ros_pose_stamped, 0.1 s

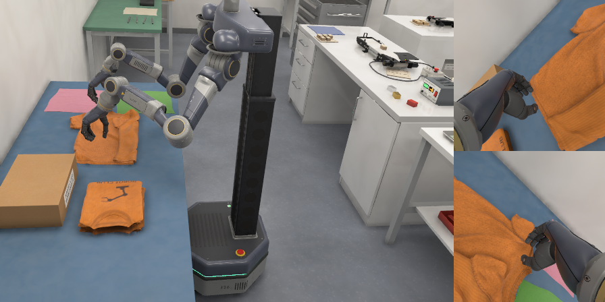R 571 -171 914, -12 0 -99, 99 8 -12, 29, tips 15 25 124, 21 69 126, 4 69 125, -13 69 122, -28 71 110. L 547 161 914, -12 1 -99, -98 14 12, 29, tips 15 -25 124, 21 -69 125, 4 -69 125, -12 -69 122, -27 -72 109. Base. Camera 319 1609 1727, -17 -84 -52, -99 15 7
right_pose: {position: {x: 0.5707, y: -0.1707, z: 0.9143}, orientation: {x: -0.676, y: -0.734, z: 0.042, w: 0.042}}
right_gripper: {position: 0.0285}
right_thumb: {thumb_x: 0.0146, thumb_y: 0.0251, thumb_z: 0.1241}
right_index: {index_x: 0.0208, index_y: 0.0685, index_z: 0.1255}
right_middle: {middle_x: 0.0039, middle_y: 0.0687, middle_z: 0.1252}
right_ring: {ring_x: -0.0125, ring_y: 0.0693, ring_z: 0.1218}
right_little: {little_x: -0.0279, little_y: 0.0712, little_z: 0.1095}
left_pose: {position: {x: 0.5467, y: 0.1609, z: 0.9144}, orientation: {x: 0.655, y: -0.753, z: -0.044, w: 0.041}}
left_gripper: {position: 0.0289}
left_thumb: {thumb_x: 0.0151, thumb_y: -0.0250, thumb_z: 0.1245}
left_index: {index_x: 0.0206, index_y: -0.0689, index_z: 0.1250}
left_middle: {middle_x: 0.0037, middle_y: -0.0690, middle_z: 0.1252}
left_ring: {ring_x: -0.0124, ring_y: -0.0694, ring_z: 0.1216}
left_little: {little_x: -0.0273, little_y: -0.0715, little_z: 0.1094}
base: {forward: 0.0000, left: 0.0000, turn_left: 0.000}

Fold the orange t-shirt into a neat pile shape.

right_pose: {position: {x: 0.5839, y: -0.1714, z: 0.9295}, orientation: {x: -0.674, y: -0.738, z: 0.009, w: 0.008}}
right_gripper: {position: 0.0287}
right_thumb: {thumb_x: 0.0148, thumb_y: 0.0248, thumb_z: 0.1242}
right_index: {index_x: 0.0208, index_y: 0.0686, index_z: 0.1255}
right_middle: {middle_x: 0.0040, middle_y: 0.0688, middle_z: 0.1252}
right_ring: {ring_x: -0.0125, ring_y: 0.0690, ring_z: 0.1218}
right_little: {little_x: -0.0279, little_y: 0.0714, little_z: 0.1095}
left_pose: {position: {x: 0.5790, y: 0.1576, z: 0.9285}, orientation: {x: 0.643, y: -0.766, z: -0.007, w: 0.010}}
left_gripper: {position: 0.0290}
left_thumb: {thumb_x: 0.0152, thumb_y: -0.0248, thumb_z: 0.1245}
left_ring: {ring_x: -0.0124, ring_y: -0.0691, ring_z: 0.1216}
left_little: {little_x: -0.0270, little_y: -0.0717, little_z: 0.1094}
base: {forward: 0.0000, left: -0.0001, turn_left: 0.000}
